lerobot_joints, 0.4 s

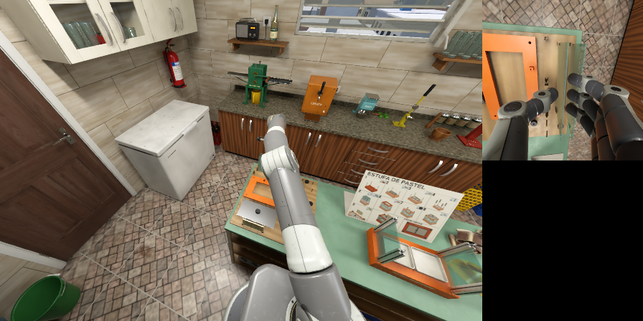R joints -34 69 -36 47 12 77 -12, 796 256 194, 13 -1 -99, 99 -3 13, 14, tips 0 -20 176, 30 17 178, 0 18 178, -30 18 178. Torso joints 923. Base. Camera 16 185 934, 66 24 -72, 34 -94 0
{"j1.pos": -33.7, "j2.pos": 68.9, "j3.pos": -35.8, "j4.pos": 46.8, "j5.pos": 11.9, "j6.pos": 76.9, "j7.pos": -12.4, "grip.pos": 9, "thumb_x.pos": 0.0, "thumb_y.pos": -19.8, "thumb_z.pos": 176.0, "index_x.pos": 30.3, "index_y.pos": 17.0, "index_z.pos": 177.8, "middle_x.pos": 0.0, "middle_y.pos": 17.5, "middle_z.pos": 178.4, "ring_x.pos": -30.3, "ring_y.pos": 17.5, "ring_z.pos": 178.3, "t1.pos": 923.2, "forward.pos": 0.0, "left.pos": 0.0, "turn_left.pos": 0.0}

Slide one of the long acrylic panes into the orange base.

{"j1.pos": -33.7, "j2.pos": 69.5, "j3.pos": -35.7, "j4.pos": 46.5, "j5.pos": 12.3, "j6.pos": 75.9, "j7.pos": -11.7, "grip.pos": 9, "thumb_x.pos": 0.0, "thumb_y.pos": -20.0, "thumb_z.pos": 175.9, "index_x.pos": 30.3, "index_y.pos": 16.8, "index_z.pos": 177.8, "middle_x.pos": 0.0, "middle_y.pos": 18.0, "middle_z.pos": 178.3, "ring_x.pos": -30.3, "ring_y.pos": 18.1, "ring_z.pos": 178.2, "t1.pos": 923.2, "forward.pos": 0.0, "left.pos": 0.0, "turn_left.pos": 0.0}
